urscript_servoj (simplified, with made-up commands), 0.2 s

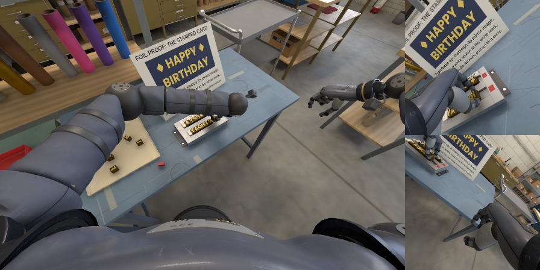R joints 28 66 -20 84 92 -66 -41, 540 -441 132, 4 3 -100, 77 64 5, 21, tips 15 22 125, 15 72 126, 7 43 74, -10 40 66, -21 39 59. L joints 74 1 -98 81 41 -99 119, 547 -34 60, 4 3 -100, -81 -59 -5, 10, tips 15 -29 124, 15 -63 125, 7 -45 63, -10 -43 56, -22 -42 51. Torso joints 754. Base. Camera 119 2 600, 52 2 -85, 3 -100 0
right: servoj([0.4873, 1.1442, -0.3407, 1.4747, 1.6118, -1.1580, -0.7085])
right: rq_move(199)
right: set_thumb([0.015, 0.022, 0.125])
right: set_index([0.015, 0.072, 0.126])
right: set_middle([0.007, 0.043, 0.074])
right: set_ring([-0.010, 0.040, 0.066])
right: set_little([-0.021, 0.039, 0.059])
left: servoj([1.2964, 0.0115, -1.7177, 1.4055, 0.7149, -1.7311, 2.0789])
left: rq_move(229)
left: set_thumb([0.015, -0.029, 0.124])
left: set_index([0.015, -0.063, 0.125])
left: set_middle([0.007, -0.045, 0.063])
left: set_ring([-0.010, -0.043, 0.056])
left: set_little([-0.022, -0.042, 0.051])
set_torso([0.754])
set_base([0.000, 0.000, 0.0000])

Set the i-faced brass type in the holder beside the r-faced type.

right: servoj([0.4872, 1.1443, -0.3408, 1.4758, 1.6114, -1.1578, -0.7075])
right: set_index([0.015, 0.072, 0.125])
right: set_middle([0.007, 0.044, 0.074])
right: set_little([-0.021, 0.040, 0.059])
left: servoj([1.2896, 0.0175, -1.7195, 1.4126, 0.7107, -1.7345, 2.0887])
left: rq_move(255)
left: set_thumb([0.017, -0.048, 0.118])
left: set_index([0.018, -0.045, 0.119])
left: set_ring([-0.011, -0.043, 0.056])
left: set_little([-0.022, -0.042, 0.050])
set_base([0.000, 0.000, 0.0001])
